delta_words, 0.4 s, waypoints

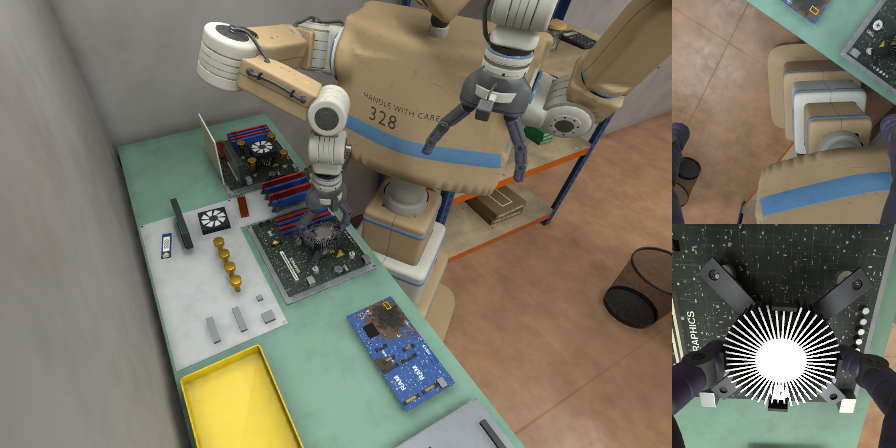R -4 653 620, -1 100 -1, 88 1 47, 68, tips 0 -45 146, 0 40 146. L 232 367 518, 0 100 0, -89 0 45, 126, tips 0 75 146, 0 -74 147. Base. Camera 719, 2 71 71, 100 -3 0

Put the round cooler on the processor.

R left 1 near 1 tipaway 0 close 14t500548483i500436464 L right 0 B500500500
